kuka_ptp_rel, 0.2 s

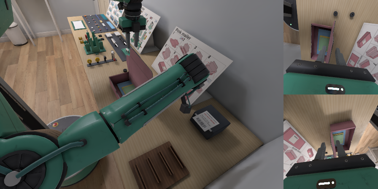R joints 44 43 -42 80 84 -89 -75, 632 -305 178, -7 46 -88, -99 -13 1, 34. L joints 72 12 -77 85 72 -98 -12, 592 -30 259, -1 1 -100, 99 14 -1, 30. Torso joints 825. Base. Camera 421 -621 569, 26 63 -74, 94 -32 5

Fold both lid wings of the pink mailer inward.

R: PTP_REL {A1 -1.29, A2 -1.88, A3 -1.02, A4 -1.31, A5 -1.67, A6 2.06, A7 -0.30}
L: PTP_REL {A1 -2.35, A2 -0.33, A3 -1.36, A4 -1.89, A5 -2.09, A6 2.47, A7 -1.26}
